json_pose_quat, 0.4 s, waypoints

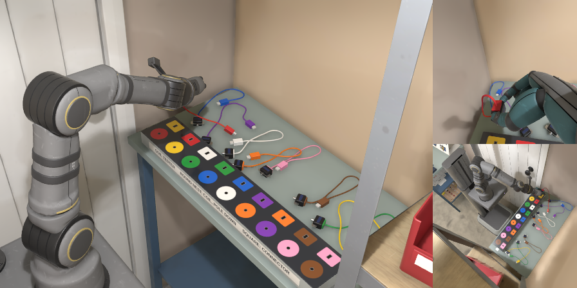R 508 235 1027, 11 75 -65, 98 -18 -4, 10, tips 12 23 104, 13 55 105, 5 38 53. Base. Camera -155 -722 1838, 48 59 -65, 78 -62 1
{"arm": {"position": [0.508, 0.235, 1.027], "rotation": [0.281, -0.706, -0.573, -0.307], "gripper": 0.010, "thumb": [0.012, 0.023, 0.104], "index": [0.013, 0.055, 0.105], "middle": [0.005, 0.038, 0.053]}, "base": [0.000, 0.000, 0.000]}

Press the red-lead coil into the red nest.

{"arm": {"position": [0.450, 0.254, 0.963], "rotation": [0.309, -0.664, -0.587, -0.347], "gripper": 0.000, "thumb": [0.014, 0.046, 0.095], "index": [0.017, 0.032, 0.096], "middle": [0.005, 0.038, 0.052]}, "base": [0.000, 0.000, 0.001]}
